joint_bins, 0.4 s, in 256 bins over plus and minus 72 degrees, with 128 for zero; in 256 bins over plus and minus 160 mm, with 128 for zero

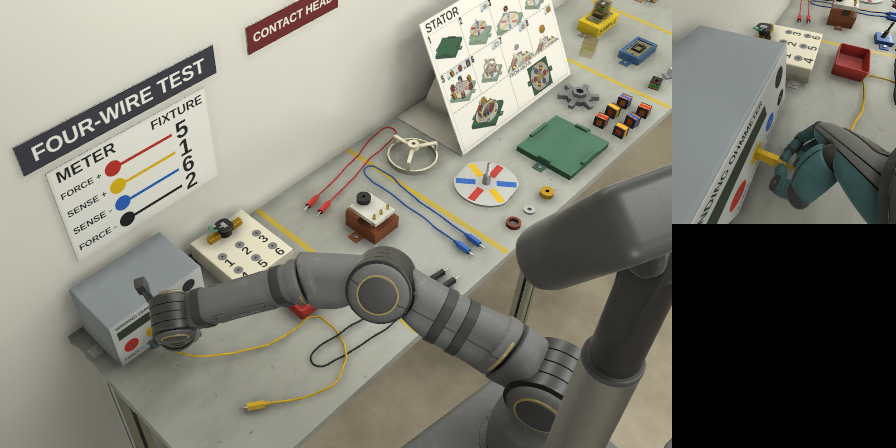R joints -23 64 34 56 121 -62 -10, 576 340 33, 48 48 -74, 1 -84 -54, 0, tips 14 32 90, 16 48 91, 5 37 56. Torso joints 503. Base. Camera -212 568 1130, 55 -42 -72, -61 -79 -1

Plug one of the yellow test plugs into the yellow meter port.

128 128 128 129 128 128 128 23 128 126 128 128 131 128 128 127 130 128 128 128 128
